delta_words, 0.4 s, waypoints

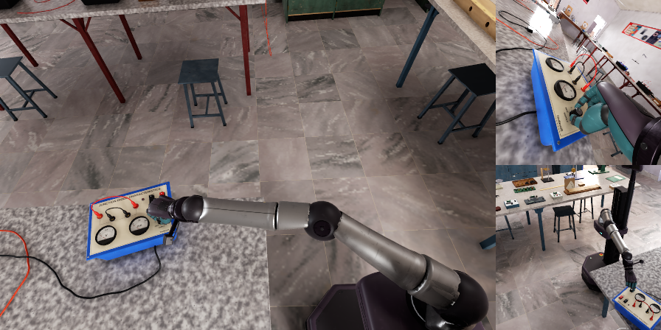R -365 844 395, -30 95 9, -88 -31 36, 5, tips 16 33 123, 15 62 126, 6 45 63, -10 43 56, -22 42 51. Camera 956, -6 81 59, 100 7 0

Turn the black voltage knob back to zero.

R right 1 away 1 tipaway 16 ccw 20 tipright 4 close 5t499524490i506470487m500500500r500500500l501499501
